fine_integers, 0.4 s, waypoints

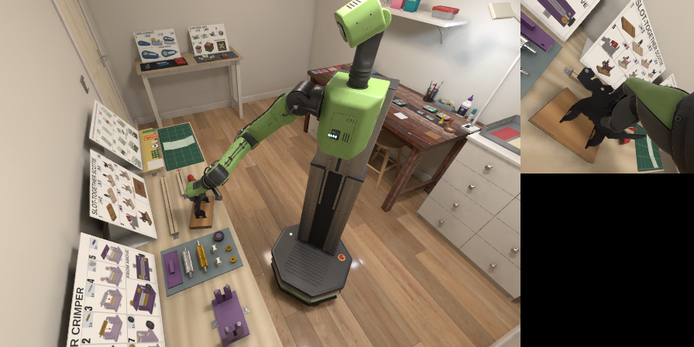R 387 -490 114, -27 -24 -93, 60 -80 3, 0, tips 15 39 124, 24 53 125, 6 52 125, -10 43 55. Base. Camera 867 105 940, -63 -36 -69, -49 87 0
38671,-48996,11447,28097,9217,-5011,0,1505,3919,12381,2361,5260,12491,603,5203,12516,-992,4329,5539,0,0,0

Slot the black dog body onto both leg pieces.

38504,-49159,10314,28148,9230,-4974,58,1619,5318,11876,2197,4584,12210,552,4525,12156,-989,4284,5578,-2,-1,-4
